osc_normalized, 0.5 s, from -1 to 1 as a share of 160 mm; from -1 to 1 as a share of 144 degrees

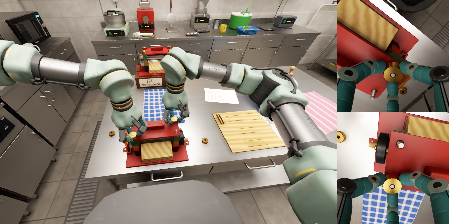R 478 -79 154, 0 0 -100, 34 94 0, 23, tips 0 -20 146, 17 10 146, -17 10 146. L 418 86 153, 0 -1 -100, -91 41 0, 23, tips 0 20 145, 17 -10 146, -17 -10 146. Base. Head -7 45. Camera 108 -10 570, 70 -9 -71, -12 -99 0

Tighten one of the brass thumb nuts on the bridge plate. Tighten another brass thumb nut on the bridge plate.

[0.000, -0.001, 0.040, -0.001, 0.001, 0.302, 0.58, 0.000, -0.095, 0.034, 0.100, 0.063, 0.050, -0.093, 0.088, 0.051, -0.005, 0.004, 0.042, 0.004, 0.000, 0.307, 0.60, 0.000, 0.081, 0.029, 0.088, -0.063, 0.043, -0.091, -0.069, 0.046, 0.000, 0.000, 0.000, 0.000, 0.000]
